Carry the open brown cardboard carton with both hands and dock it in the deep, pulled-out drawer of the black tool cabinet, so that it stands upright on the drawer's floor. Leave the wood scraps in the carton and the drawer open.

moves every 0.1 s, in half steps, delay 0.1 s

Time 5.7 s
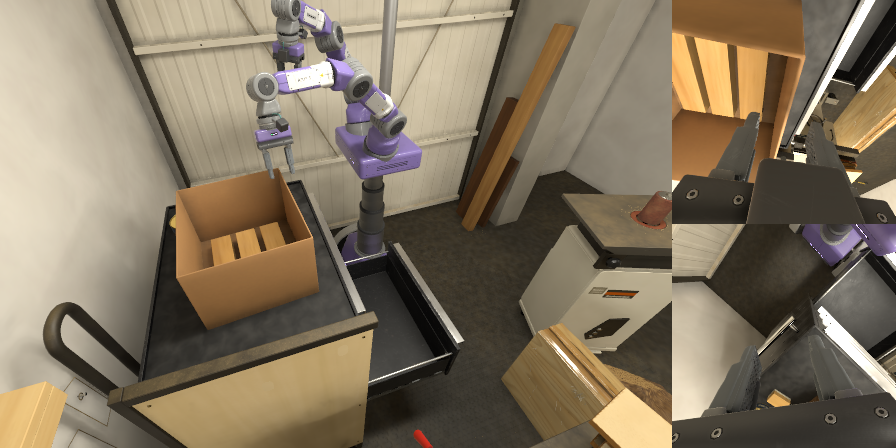C541 R455589540491599510594512468050e490563594 L457622440512595470593500538050e510575501

L508546485
L508550483
L508548483
L508540487
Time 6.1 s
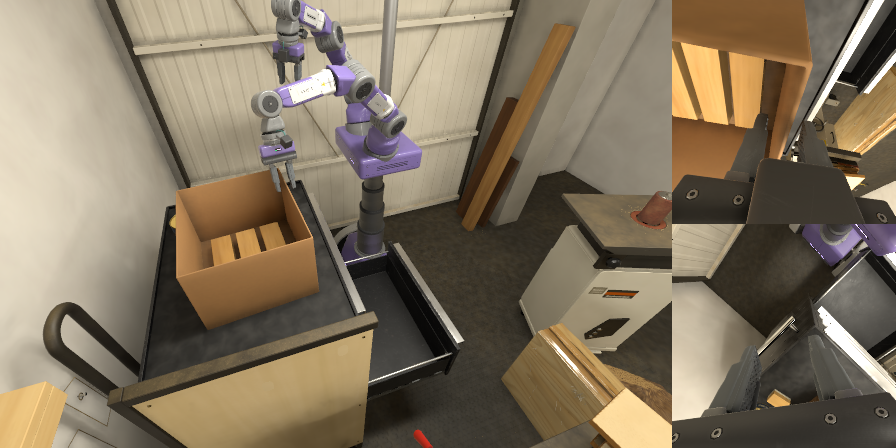C541 R455589540491599510594512468050e490563594 L459632437513595470593500538034e511576499

L505528491
L505514495
L502504498
hold
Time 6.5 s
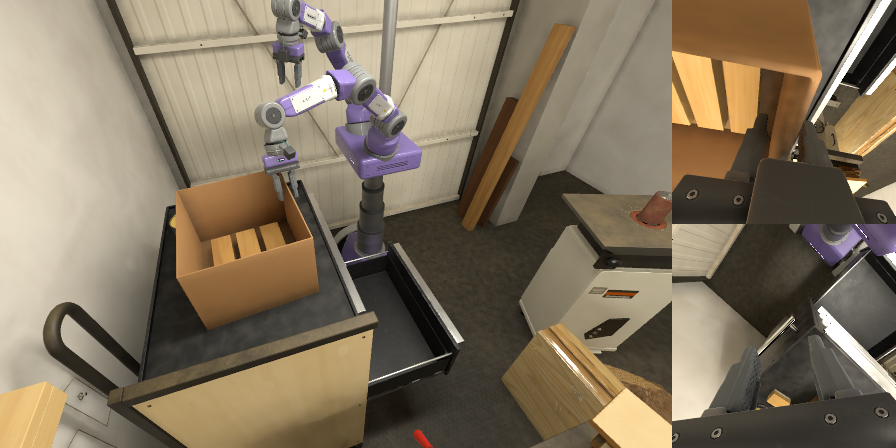C541 R455589540491599510594512468050e490563594 L460637435513595470593500538034e512577498

L500500500500500500466
hold
hold
hold
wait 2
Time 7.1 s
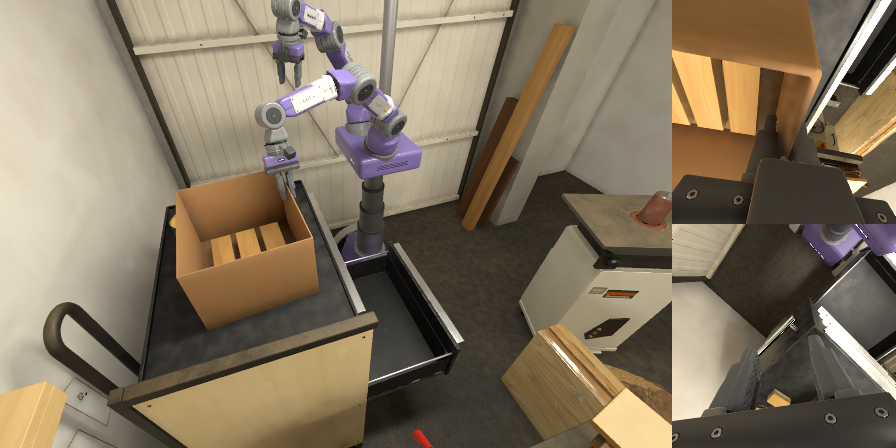C541 R455589540491599510594512468050e490563594 L460637435512595470593500538010e512577498

hold
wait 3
L490484497503500494500
L487470494506500489500
L503470496505500491500
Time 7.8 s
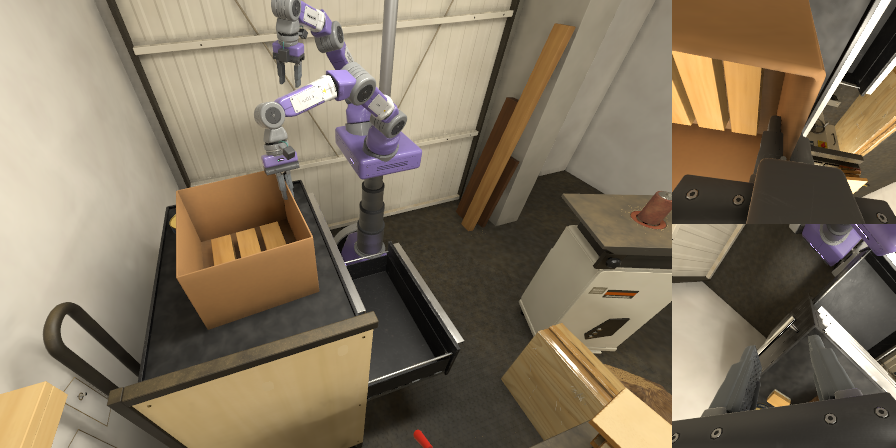C541 R455589540491599510594512468050e490563594 L459636435514595471593498537008e510578497

L528480502503502494500
L557484508503504496500
L577488512501506496500
L581488515500506498500
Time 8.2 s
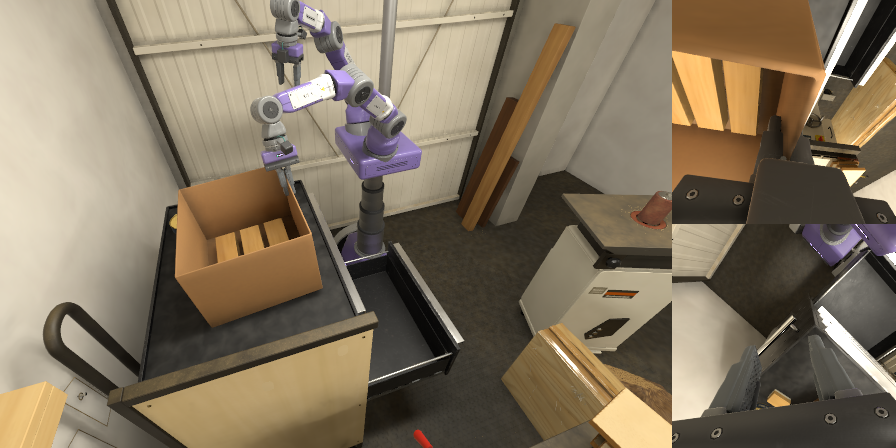C541 R454589540491599511594512468050e490563594 L463632434517594472594493534008e512577498

R500500502 L577490514500506498500
L570492517500508498500
L561494526500508500500
L549494553500506500500
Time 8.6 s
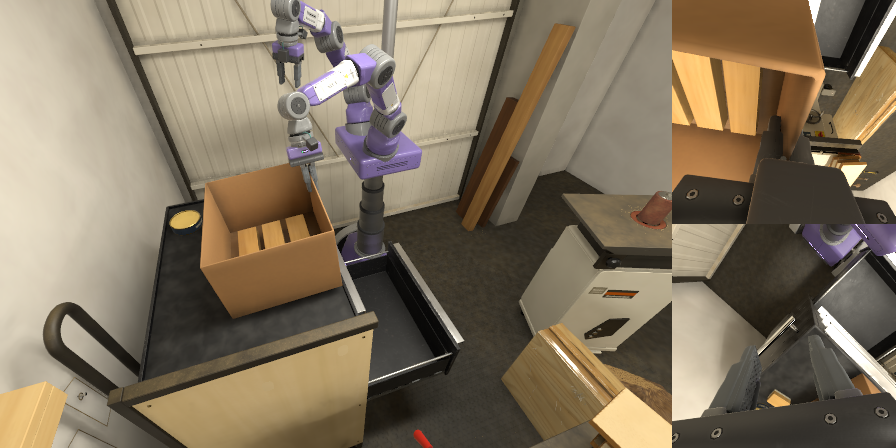C541 R455589540491599511594512468050e490563594 L480632437516594471596492527008e528565502

L534494577500506500500
L516494593
L503494597500508500500
L497494598500508500500
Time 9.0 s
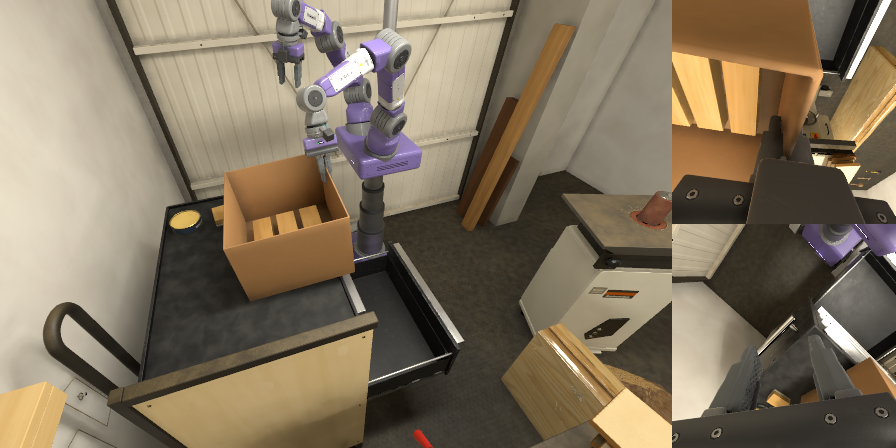C541 R455589540491599511594512468050e490563594 L489632452515594470596492525008e539558511

L499494597
L501494595502508500500
L502494593
L499496583
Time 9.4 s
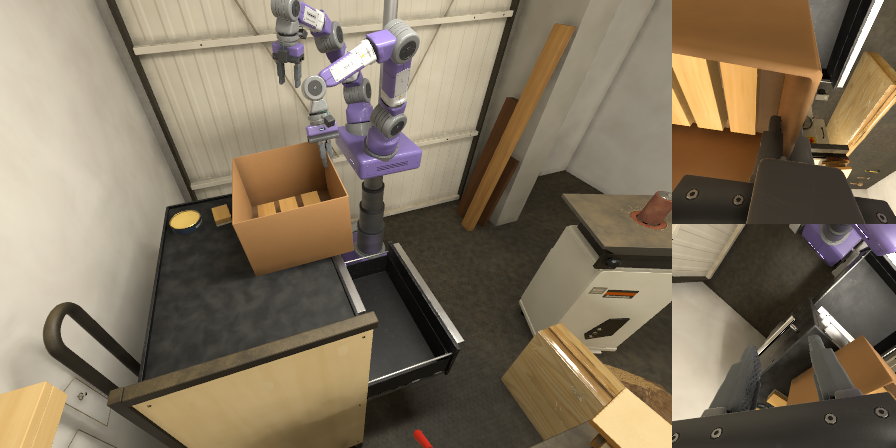C541 R455589540491599511594512468050e490563594 L489631472515594470597492524008e546554518

L499496566
L500496548
L499496534502506500500
L499496520502506500500
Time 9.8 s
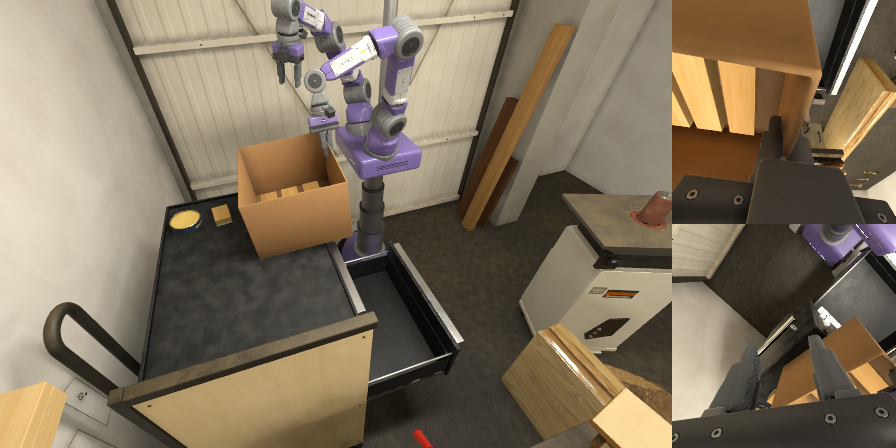C541 R455589540491599511594512468050e490563594 L489631487515594470597492523008e550552522

hold
L500498502
hold
hold
L502502502502504502500
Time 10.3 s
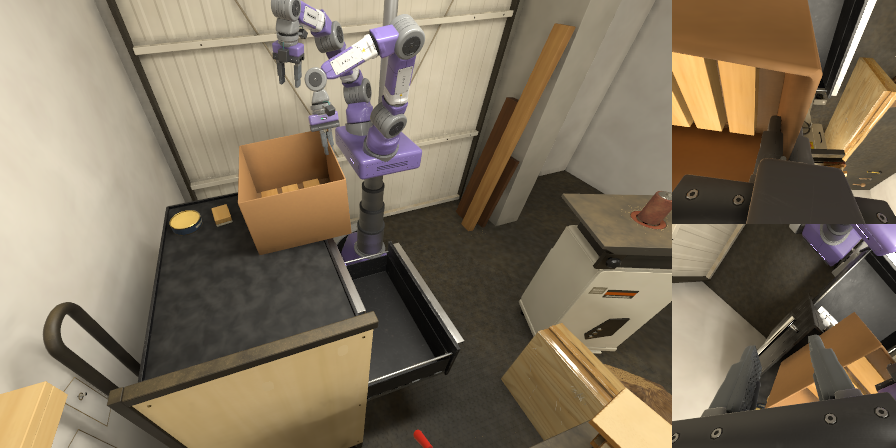C541 R455589540491599510594512468050e490563594 L489631489514594470597492521008e550552522

L504506503501504504500
L506508501501504506500
L504510501501500504526
L502506502502500502500
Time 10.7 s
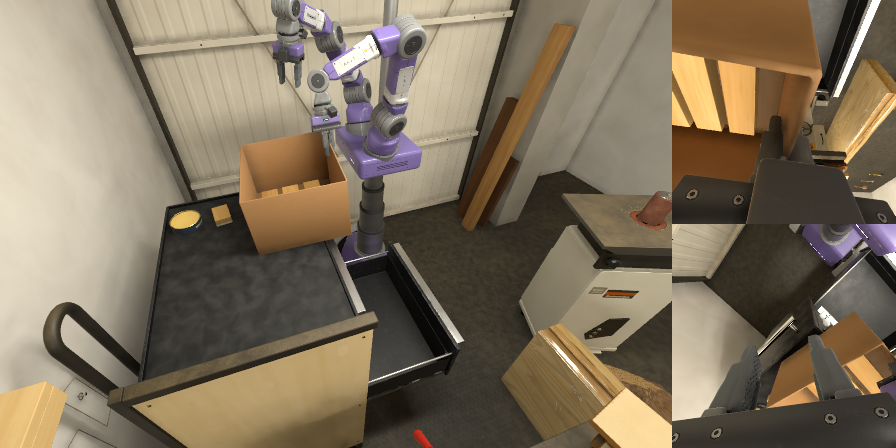C541 R455589540491599510594512468050e490563594 L490633489512594469598494521008e552552523

hold
L500502500
hold
hold
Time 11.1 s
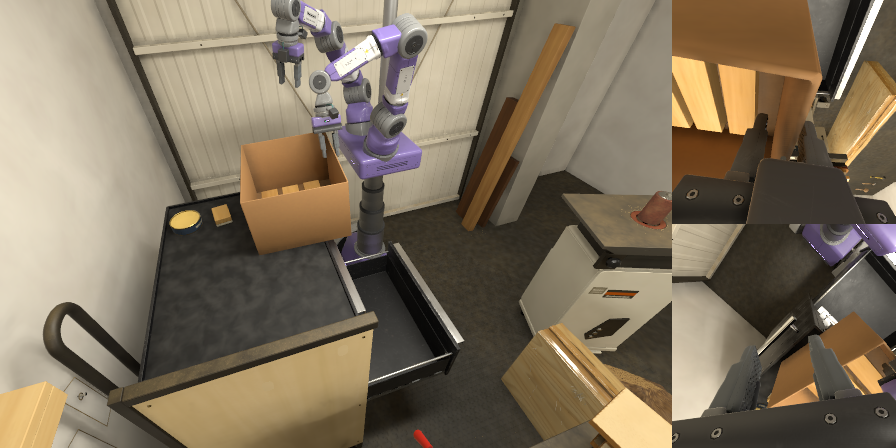C541 R455589540491599510594512468050e490563594 L491634489511595470598495521034e552552523

L500498500500500500516
R499502496500494500500 L497486504500498502500
R497506492502486500500 L495470509501494504500
R495510489504480501500 L494454517503490504500
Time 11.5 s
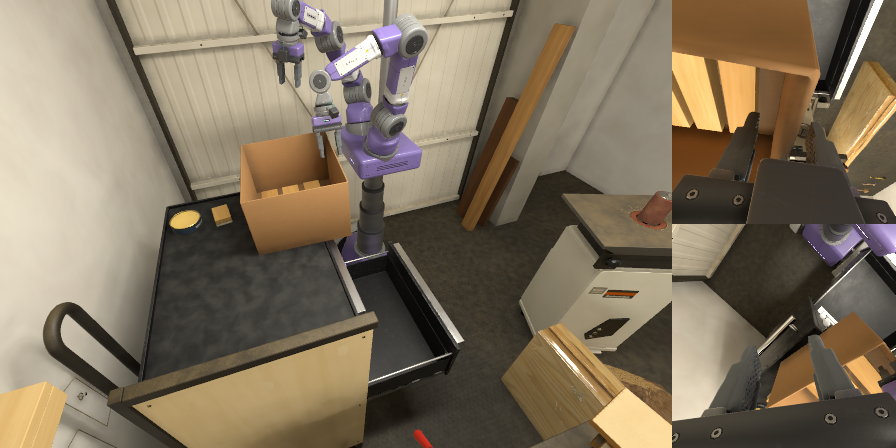C541 R455589540491599510595512470050e490563594 L490632490511595470598496522050e553552524

R496514485504474501500 L493442521503486506500
R494516481504468503500 L491430525505482509500
R494516481506466503500 L491424523507480509500
R495516479506464501500 L492442503507478509500
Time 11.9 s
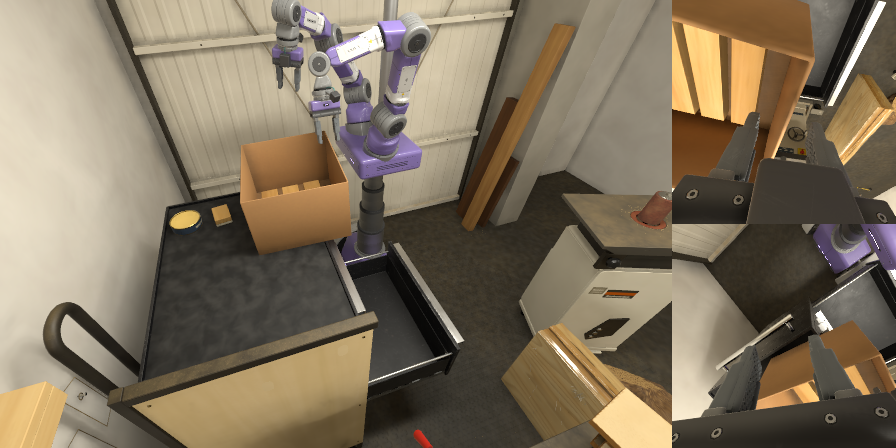C541 R454592536488599511598514489050e490565592 L489620494509596473595500532050e556551526

R493516477506464501500 L493470479507474511500
R493518477506464503500 L491492460506472513500
R493518479506464503500 L492504453508472513500
R494518481506466503500 L494506451508474513500
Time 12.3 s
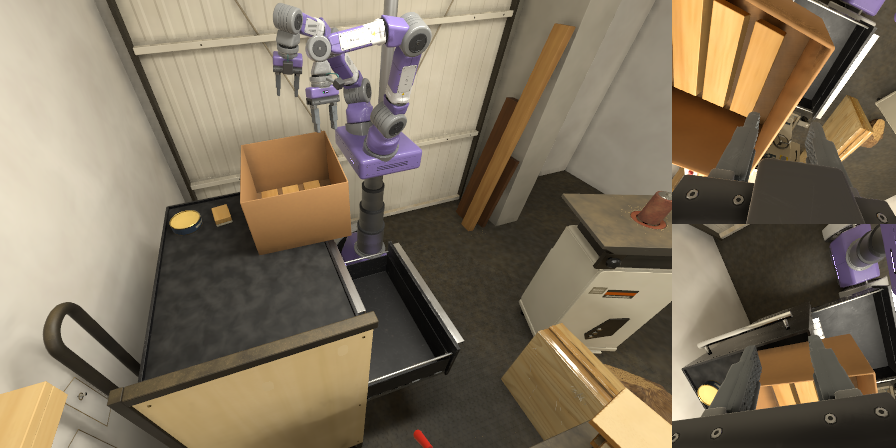C541 R452596532483598512597515517050e489568588 L487611491505598480587506549050e556551526

R495516479504466503500 L495506449506474513500
R495516479504464501500 L493506449506472513500
R493518479506464501500 L493506449506472513500
R493518479506466503500 L492506451506474513500
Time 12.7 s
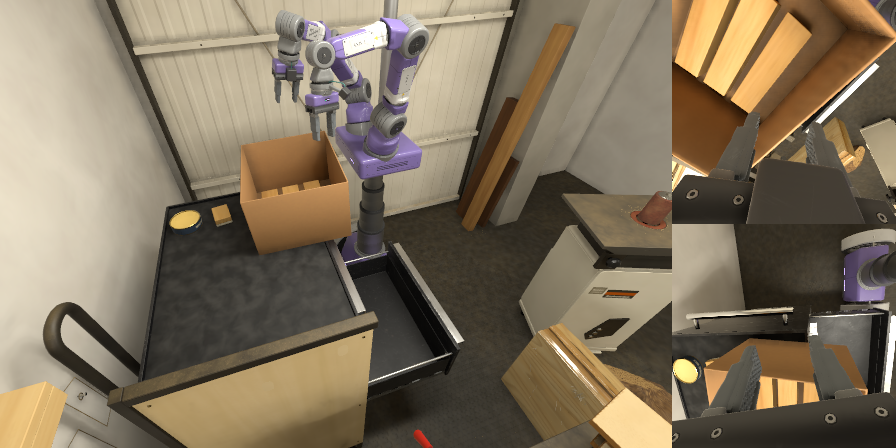C541 R451600527479597510589515543050e489569586 L486613480498599486574511567050e553552523

R495516477506466503500 L495506449506474515500
R495516479506464501500 L495504449506472515500
R495518477504464501500 L493504449508472513500
R493516479504466503500 L492504451508474513500
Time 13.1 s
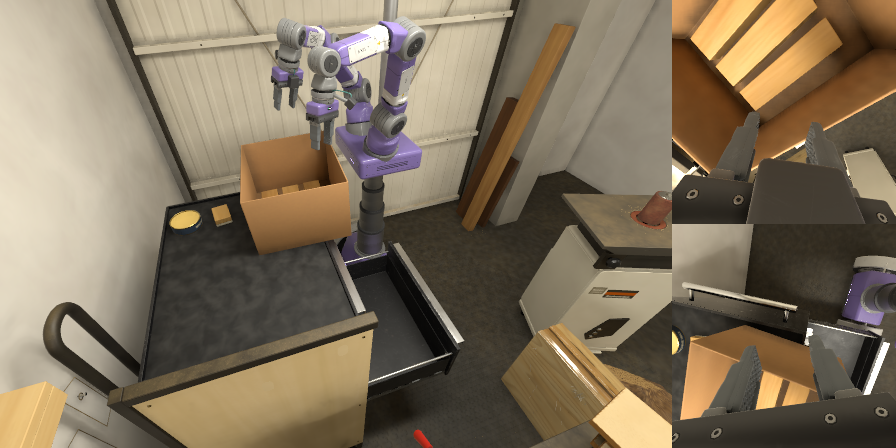C541 R450603523475597509576513564050e489572583 L484614470491599490559513579050e549553519

R493516479506466503500 L492506451506474513500
R495518479506464501500 L493506449506472513500
R495518477506464501500 L493504449506472513500
R493516477506466503500 L493504449506472513500
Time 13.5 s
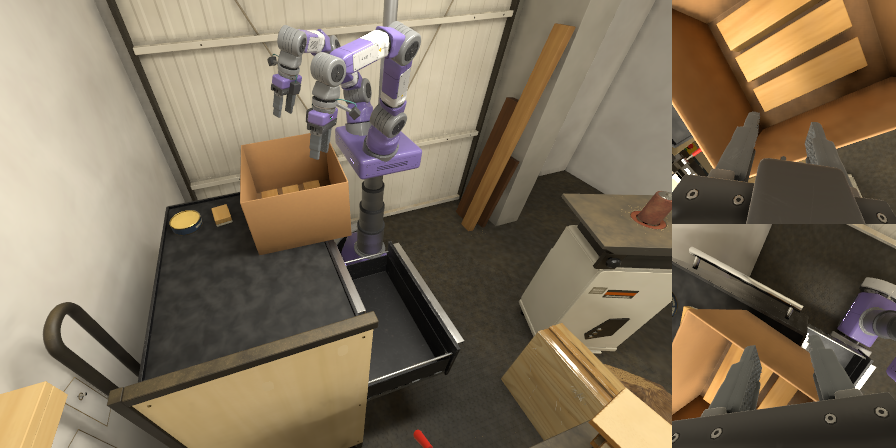C541 R448607518472596505553510584050e488574582 L482615457482598493537513592050e545555515

R495516477504466503500 L493504449506474513500
R495516477504464501500 L495504447506474513500
R495516479506464501500 L493504449506472513500
R495518477506466503500 L493506449508472513500
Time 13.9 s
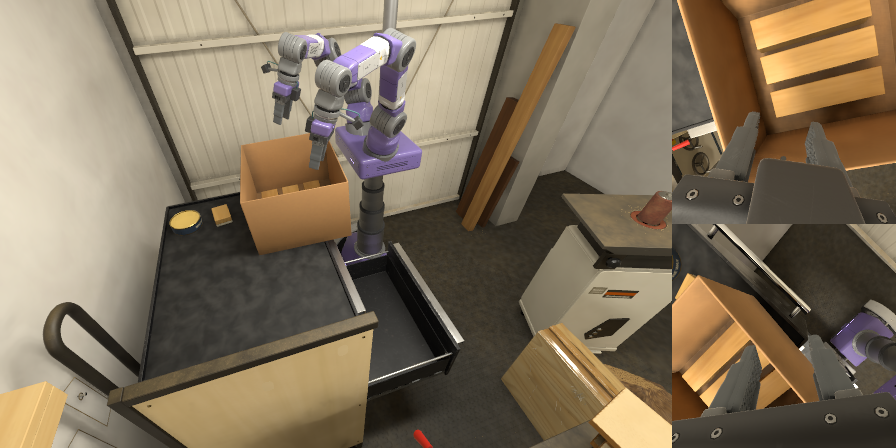C541 R447611513470596501528507596050e488576580 L481616446474596494516510598050e541558509

R495518477506466503500 L493506447506474515500
R495518479504464503500 L493504449506474515500
R495516479504466501500 L494502451506474513500
R494514481504470501500 L495502459507478511500
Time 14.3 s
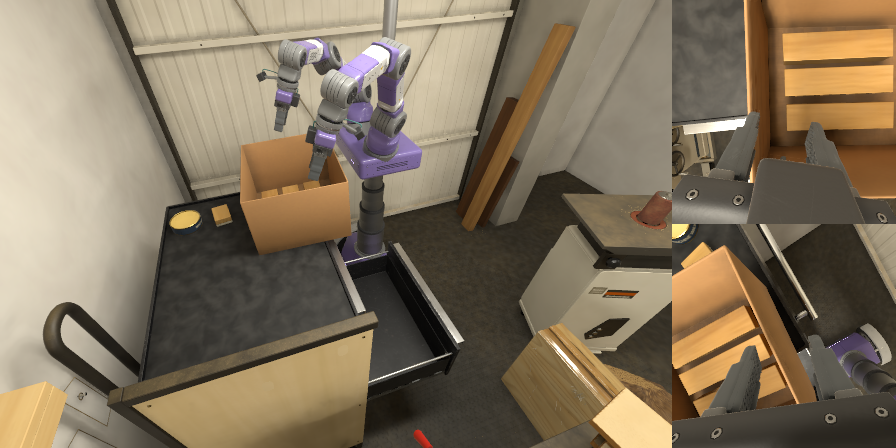C541 R446615508469595497501503600050e487578578 L479617434465593493494505600050e537563503

R496514483504474501500 L495504463505482509500
R498510488504480503500 L496504471503486506500
R499506492502486502500 L498500482501490504500
R501502496 L499500494
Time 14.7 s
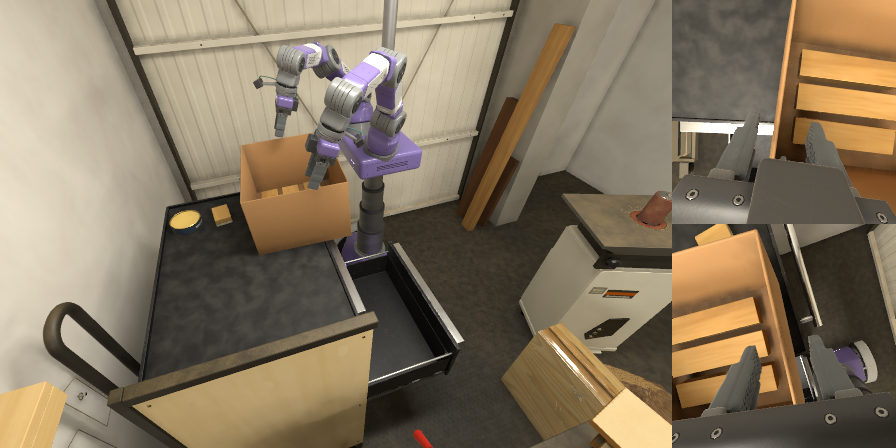C541 R445618504469595494481500598050e486581577 L478618426460591492480500598050e535567498

R500500500500498500500
hold
hold
R496512497500500500484 L494512497500500500484
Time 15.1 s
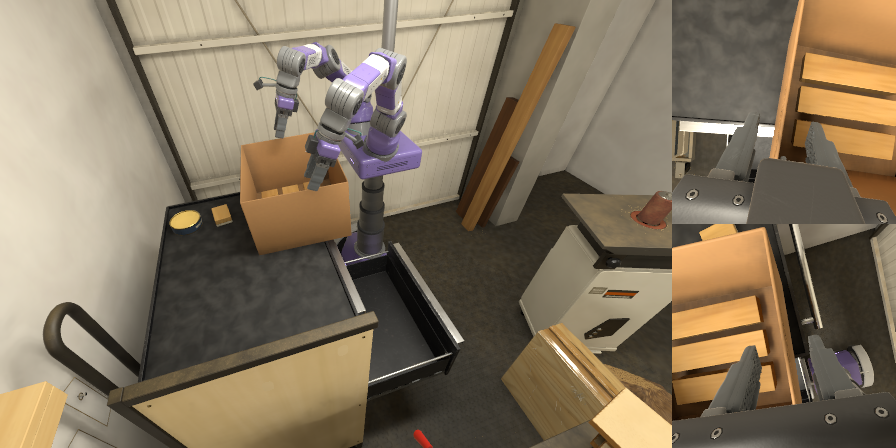C541 R445618504469595493477500597050e486581577 L478618425459591491478500598050e535567498

R490526499 L488526496
R484538498 L482538498
R482544498 L476546495e496512487
R484548496 L476548495
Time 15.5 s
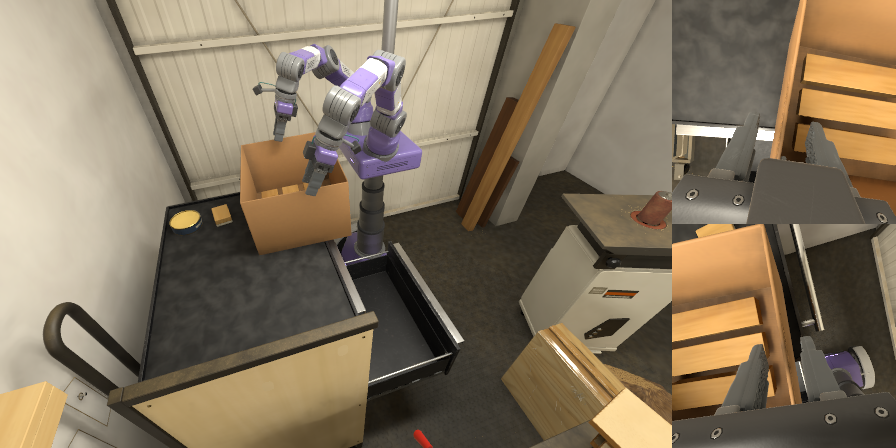C541 R443623503469595493477500597034e484581577 L476623424459591491478500597050e533569497

R486546496 L480546495
R488538498 L484538498502500500500
R490526499502500500500 L488528498
R494514499 L492514497
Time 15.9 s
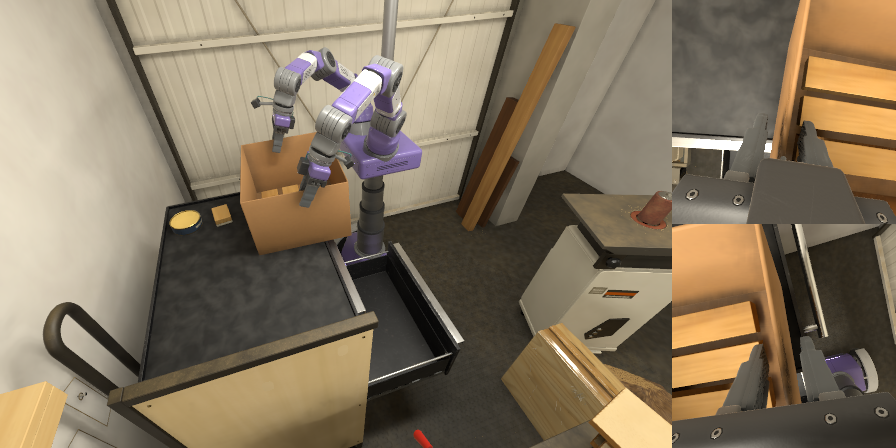C541 R440633502469595493477499597034e481583577 L471633424459591492478499598034e532572494

L498504498
hold
R500498500498500500466 L502500502500500500466
hold
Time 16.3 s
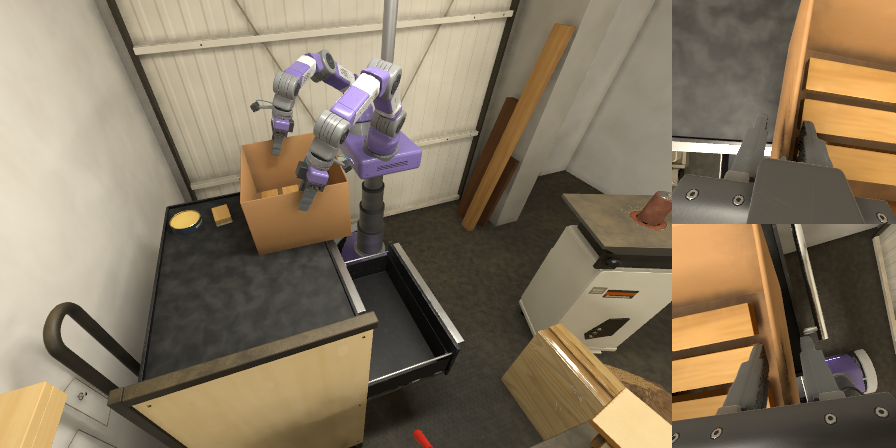C541 R439635502469595494477498597034e481584577 L470635423459591492478499597034e531573493

hold
hold
hold
hold
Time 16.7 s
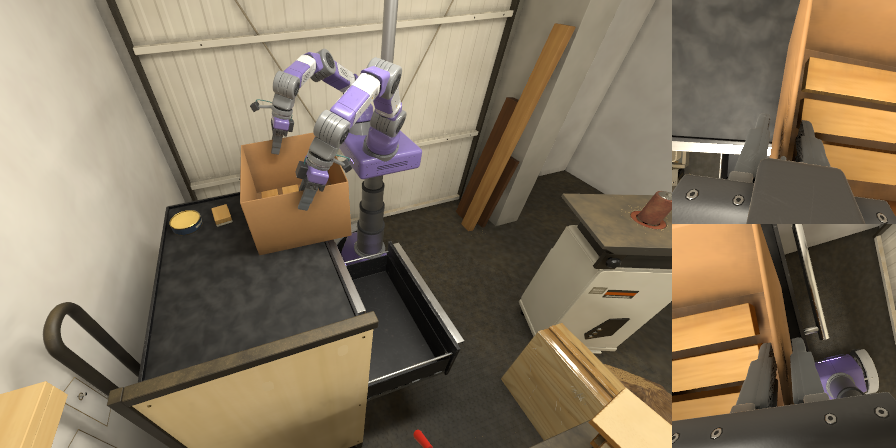C541 R439635502469595493477499597018e481584577 L470635423459591492478499597030e531573493

hold
hold
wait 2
R510490503500500502500 L508488503499500504500
R521478507499500504500 L519476507497500506500
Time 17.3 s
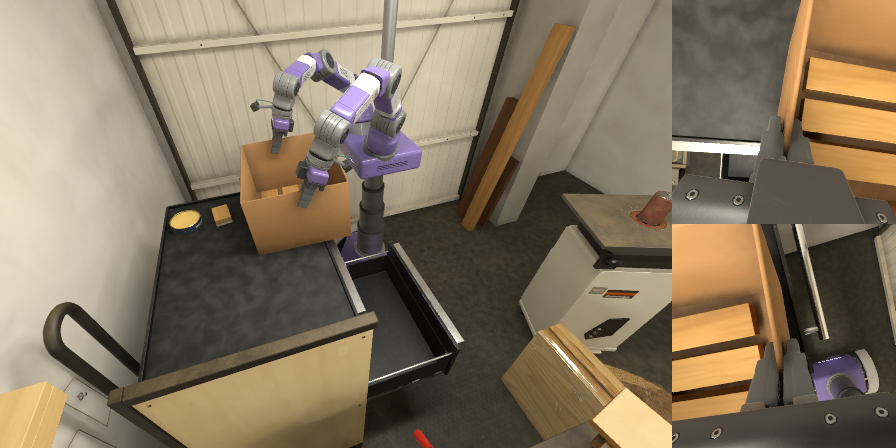C541 R439635502469595494477499597008e481584577 L470635423460591491478499597008e531572493

R535470509497500506500 L535466511497500508500
R549466511497498506500 L553462513497498508500
R565476511 L573472516499496504500
R578488508500496500500 L587486514500496502500
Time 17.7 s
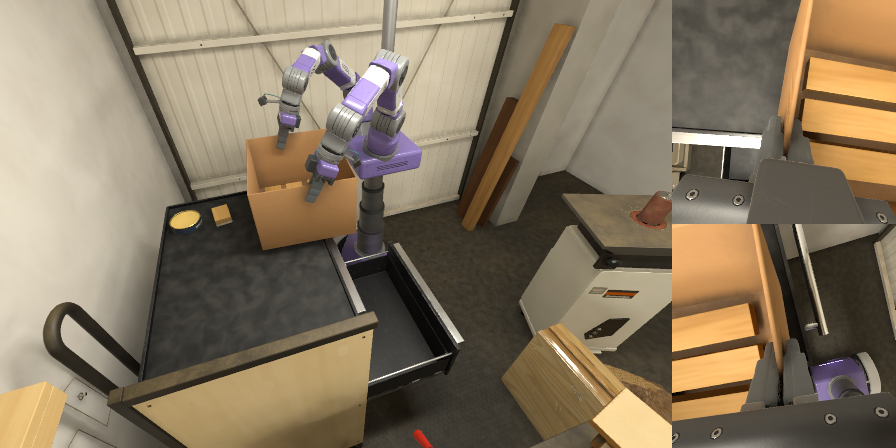C541 R446630504465593492477500597008e484576581 L478630425456589489477500597008e538567497

R586496507500494498500 L599494513502494500500
R592496508500494498500 L607494514502494500500
R594496508500494498500 L609494517500494500500
R594496508502494500500 L609496519502494500500
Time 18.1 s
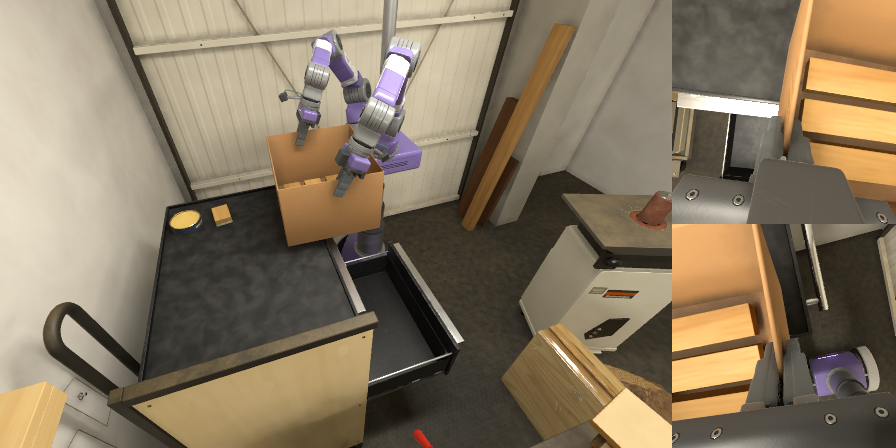C541 R464629505465593490473500596008e491569586 L499629427456589487473500596008e547561505

R594496508502494500500 L609496517502494500500
R592498508500494500500 L609496517502494500500
R594498508500494498500 L609496517500492500500
R592498508500492498500 L609498519500492500500
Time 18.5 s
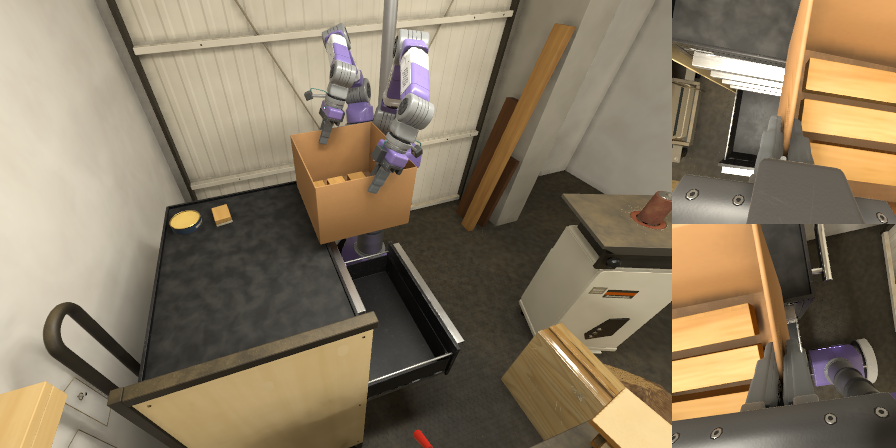C541 R484629506466593489469500595008e498564587 L523629430456589486469500595008e554557511

R590508508500494500500 L605506516502494500500
R582522505500494500500 L593522514502494500500
R552554503 L561556510
R522582503 L526584505
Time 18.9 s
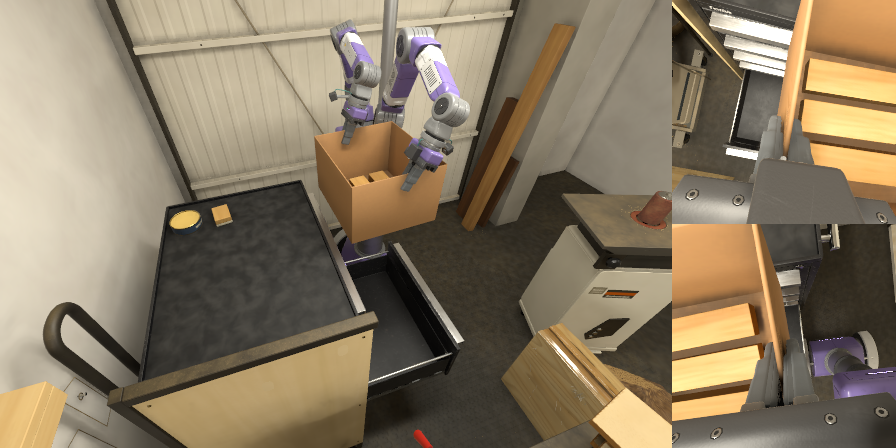C541 R504632508467593487465500594008e506563587 L545631434457588483465500594008e557556514

R504596503 L504596503
R500596502 L500598502
R500596502 L502596502
R502596502 L502596502
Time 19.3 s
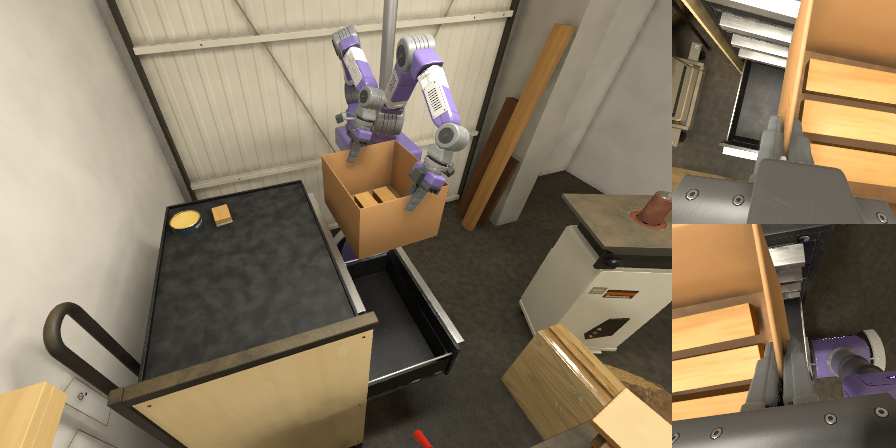C541 R506652508467593486464501593008e506567581 L548652434457588483464501593008e557561506

R502596502 L501596504
R500596502 L499596504
R500594502 L499594504
R502594502502500500500 L499594504
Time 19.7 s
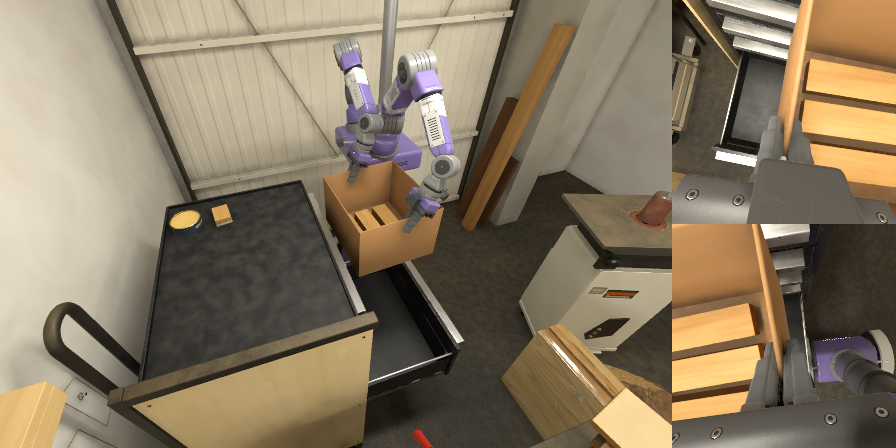C541 R507672508467593486464501593008e508575573 L549671434457588483464501593008e557569495

R502594502 L502594502
R502594502 L502594502
R500594502 L500592502
R500590502 L499588504
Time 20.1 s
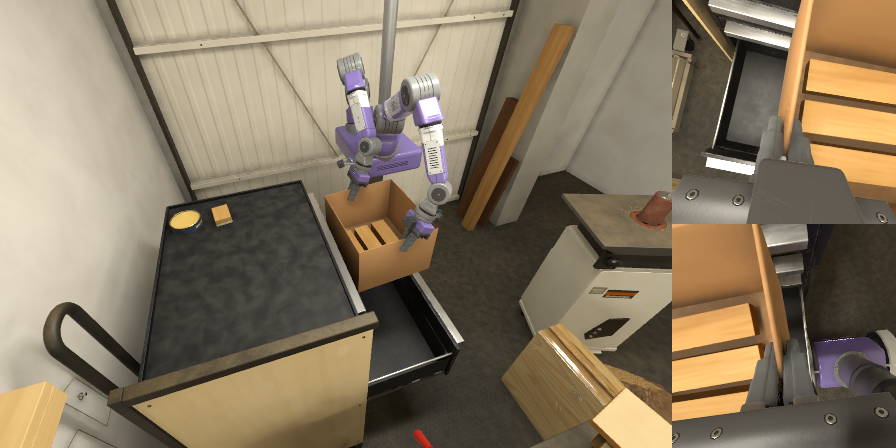C541 R507697508467593487464500593008e511586564 L549696434457589483464500593008e559583484

R500576502 L499576504
R502560502 L501560504
R502544502 L501542504
R500530502 L499528504
